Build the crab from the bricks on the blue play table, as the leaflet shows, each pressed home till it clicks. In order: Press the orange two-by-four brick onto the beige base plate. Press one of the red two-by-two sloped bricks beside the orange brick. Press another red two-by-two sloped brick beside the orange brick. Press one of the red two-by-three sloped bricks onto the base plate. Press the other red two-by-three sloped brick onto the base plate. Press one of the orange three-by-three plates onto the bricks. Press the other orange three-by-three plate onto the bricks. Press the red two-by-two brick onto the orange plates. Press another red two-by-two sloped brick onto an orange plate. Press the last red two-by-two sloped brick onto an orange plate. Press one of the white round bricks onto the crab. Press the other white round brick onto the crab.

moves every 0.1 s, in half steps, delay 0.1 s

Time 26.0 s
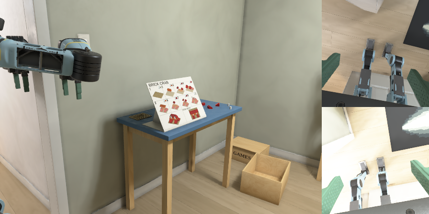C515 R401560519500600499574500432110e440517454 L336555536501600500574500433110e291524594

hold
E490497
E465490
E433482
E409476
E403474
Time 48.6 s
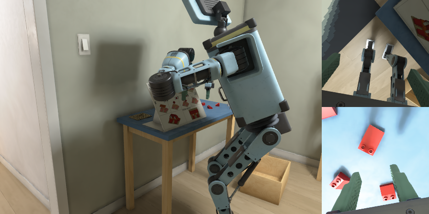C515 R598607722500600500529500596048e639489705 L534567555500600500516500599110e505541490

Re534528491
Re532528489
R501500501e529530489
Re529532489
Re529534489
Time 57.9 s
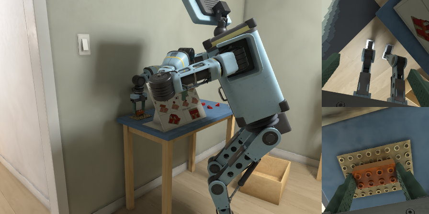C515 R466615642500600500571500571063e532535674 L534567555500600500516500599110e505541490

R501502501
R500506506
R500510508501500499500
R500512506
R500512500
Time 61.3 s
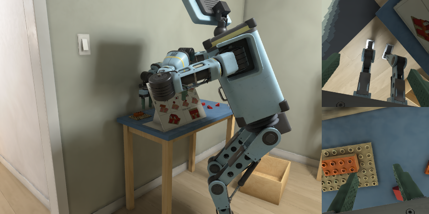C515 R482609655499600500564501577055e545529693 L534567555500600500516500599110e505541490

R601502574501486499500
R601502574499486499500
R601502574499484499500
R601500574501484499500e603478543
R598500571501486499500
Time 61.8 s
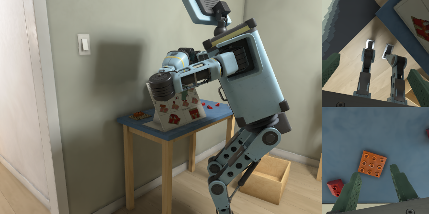C515 R510610676499600499552501585047e573526712 L534567555500600500516500599110e505541490

R598500574501486499500
R601502574499484499500
R601502574500484500500
R602502575501486499500
R601502574501486499500
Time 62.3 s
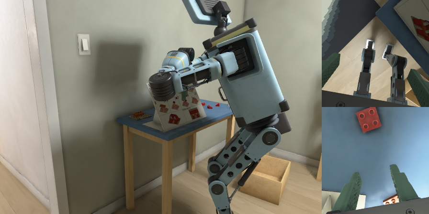C515 R537610696499600500539501592047e604521718 L534567555500600500516500599110e505541490

R597506572500486500500
R592514568500486500500
R572520555501488499500e558492486
R546522536501492499500
R520514516
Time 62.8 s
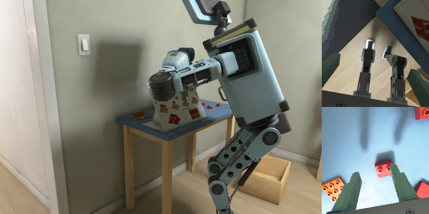C515 R563612714500600500527500596047e628516714 L534567555500600500516500599110e505541490

hold
R500500500
hold
hold
R499510499
R497520497
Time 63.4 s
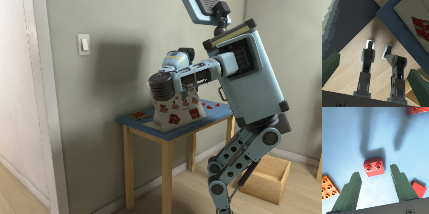C515 R565614716500600500526500597047e629516714 L534567555500600500516500599110e505541490

R496524499
R499522501
R501516501
R500508500
hold
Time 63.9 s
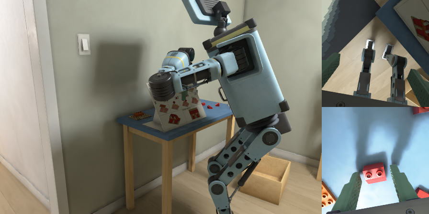C515 R565620716500600500526500597047e625517715 L534567555500600500516500599110e505541490

hold
R500500500500500500460
R500500500500500500460
R500500500500500500460
hold
hold
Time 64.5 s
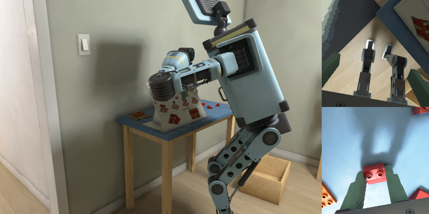C515 R565620716500600500526500597031e625517715 L534567555500600500516500599110e505541490

hold
R483476486500494500500
R461452471500486500500
R432452452500478500500
R408468435499470499500
R395484425499466499500
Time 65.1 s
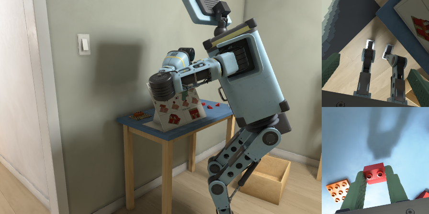C515 R554611708500600500513500599031e622517716 L534567555500600500516500599110e505541490

R393496424500466500500
R393498424501464501500e381518500
R395498425500464500500e381510492
R392498425500464500500
R395502425500466500500
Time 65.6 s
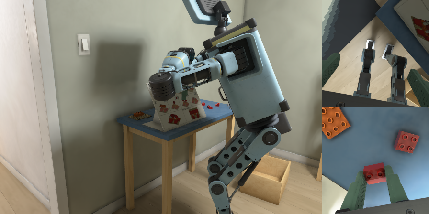C515 R524610687501600500479500598031e591522717 L534567555500600500516500599110e505541490

R392500422499466501500
R395500422500466500500
R395500422500464500500e388508441
R395500425501464501500
R393500426500466503500
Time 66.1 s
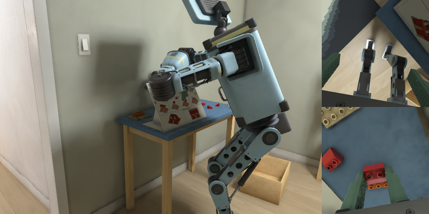C515 R495610666501600500448501585031e559526705 L534567555500600500516500599110e505541490

R402502429499468501500
R425504445500474500500
R452508466501482501500
R477506484
R493502496
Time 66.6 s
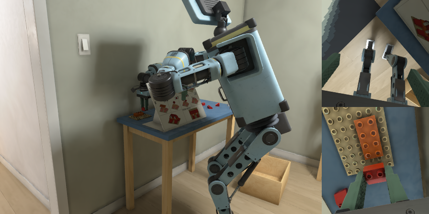C515 R475612651501600500429501571031e539530686 L534567555500600500516500599110e505541490

hold
hold
R499510501
R497518503
R497520500
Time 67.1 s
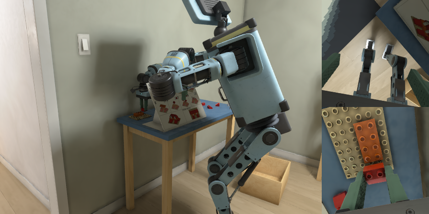C515 R474613652501600500429500571031e538531685 L534567555500600500516500599110e505541490

R497516497
R499514499
R499512499
R499512499e497500494
R499512499
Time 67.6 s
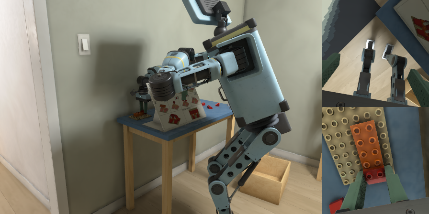C515 R474617651500600500429500571031e538534683 L534567555500600500516500599110e505541490

R499516501
R501524501
R501522501
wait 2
R501512501
R501504501
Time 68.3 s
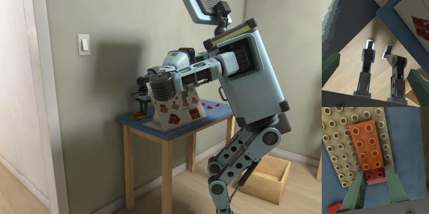C515 R473618651500600500429500571031e537534682 L534567555500600500516500599110e505541490

R501502501
R500502500500500500510
R500502500500500500508
hold
hold
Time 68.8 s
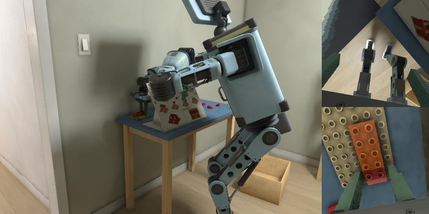C515 R473619651500600500429500571040e537534683 L534567555500600500516500599110e505541490

hold
hold
R503474500
R510450498499498499500
R535450498496490496500
R571468493494482492505e532474544
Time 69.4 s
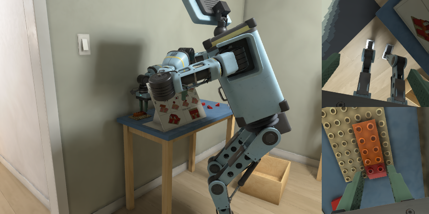C515 R474613651500600500429500570039e538531685 L534567555500600500516500599110e505541490

R599490489491474489500e542482551
R614508487490470488505e549498550
R596520492491476489500e541508536
R562520493494484492500 L500500500
R531518496
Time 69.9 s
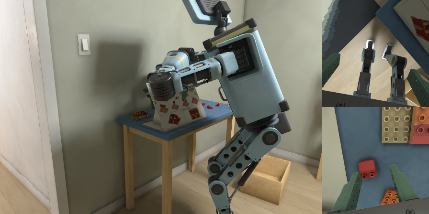C515 R498611649510599493416512553047e549528697 L534567555500600500516500599110e505541490

hold
R500500500
hold
R500502500
R500512500
R500522500
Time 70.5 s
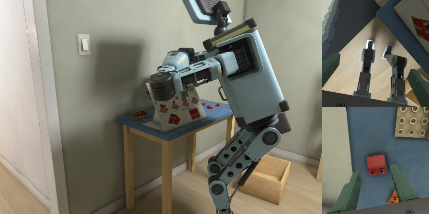C515 R502613648512599493415514550047e551529698 L534567555500600500516500599110e505541489

R500524500
R500522500
R500516500
R500510500
hold
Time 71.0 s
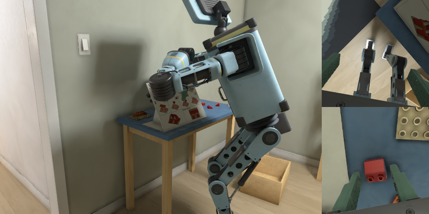C515 R502619648512599493415514550047e550532697 L534567555500600500516500599110e505541489

R500502500
R500500500500500500460
R500500500500500500460
R500500500500500500460
hold
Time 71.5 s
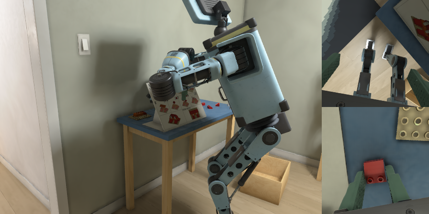C515 R502619648512599493415514550032e550533697 L534567555500600500516500599110e505541489

hold
hold
R483470495500502500500
R459438488500506500500
R429426479500512500500e460468470
R406438471500516500500e443474449
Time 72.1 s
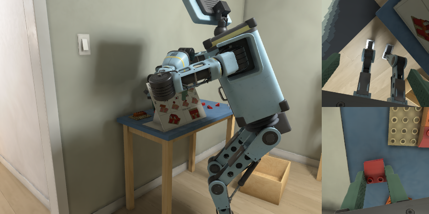C515 R496611646512599492416514553031e548530696 L534567555500600500516500599110e505541489

R393458467500518500500e436490431
R393482467500518500500e437504418
R407506473501514501500e444514417
R420522477501512501500e454522415
R429530479501512501500e465526412
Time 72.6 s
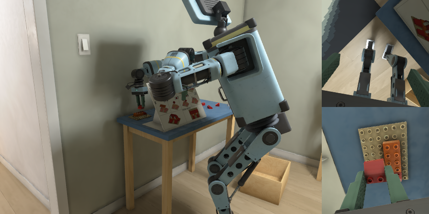C515 R469604638511599491425515565031e532528676 L534567555500600500516500599110e505541490

R439532483500510503500
R456532488500508503500
R477520495
R494508500
hold
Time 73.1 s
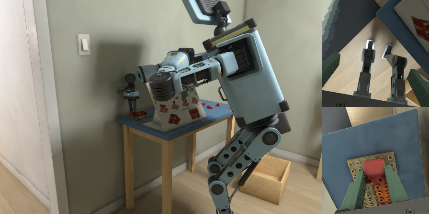C515 R457611635509599490430514570031e525535656 L534567555500600500516500599110e505541490

hold
R500510500
R501518501501500499500
R501520501
R503518503
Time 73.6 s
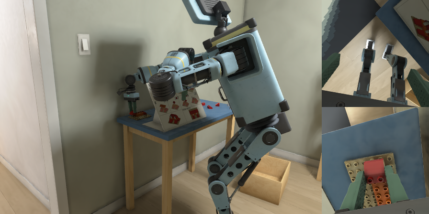C515 R457613635510599490430514570031e525536655 L534567555500600500516500599110e505541490

R503516503
R501512501
R500510500
R501512501
R500518500
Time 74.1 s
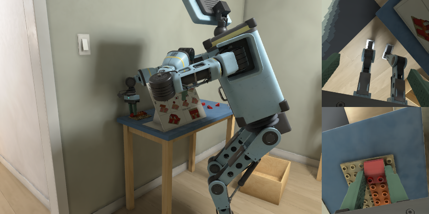C515 R458617635510599490430514570031e525538653 L534567555500600500516500599110e505541490

R500522500
R500522500
hold
hold
R501510501
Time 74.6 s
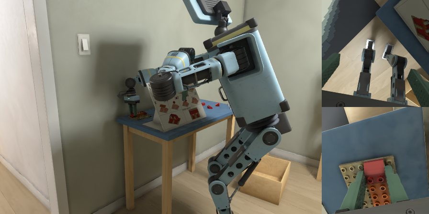C515 R458618635510599490430514570031e525539651 L534567555500600500516500599110e505541490

R501504501
R500502500
R500502500500500500510
R500502500500500500507
R500500500
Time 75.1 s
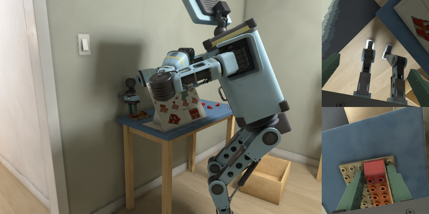C515 R458618635510599490430514570041e525539652 L534567555500600500516500599110e505541490

hold
hold
hold
R501476501
R506454506
R525454521501496501500e513462576
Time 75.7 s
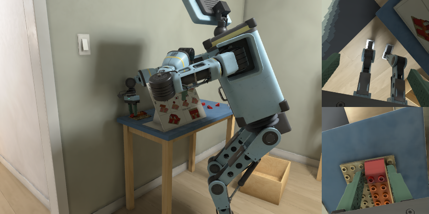C515 R458616635510599491430514570038e525538654 L534567555500600500516500599110e505541490

R545470534501494501503
R564486552501492501500
R580496567503490503500
R590500577504490504503
R596500582504488504500e581478604
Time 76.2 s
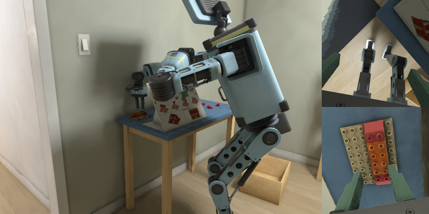C515 R471609647508599493426510566041e534530680 L534567555500600500516500599110e505541490

R596500585503488506503e587476594
R594502589503488506500e594480584
R593502591504488504500
R592502592504488504500
R589502595504486504500
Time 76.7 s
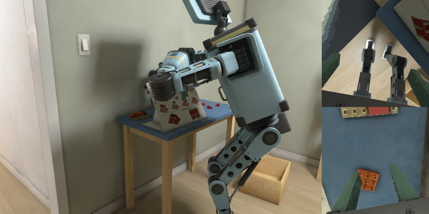C515 R497609671502600498419503558047e559525705 L534567555500600500516500599110e505541489

R585500597504486504500
R580500598503488506500
R579500600503490506500
R578500601504488507500
R576502603504488507500
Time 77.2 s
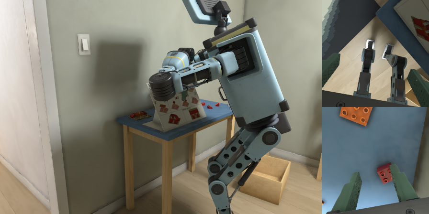C515 R520609698497600501412497548047e590522717 L534567555500600500516500599110e505541489

R573502606504488504500
R572500607504488504500
R569502607503488506500
R567510610502488507500e558492491
R556516595503490506500e537498493
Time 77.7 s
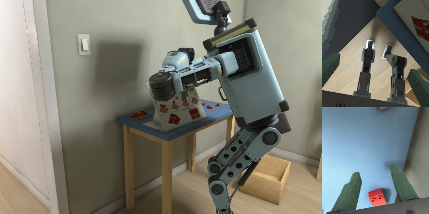C515 R541609727491600504408490537047e614518717 L534567555500600500516500599110e505541489

R540520568504492504500e518500495
R522518540503494503500e503500497
R509510517e500502500
hold
R500500500
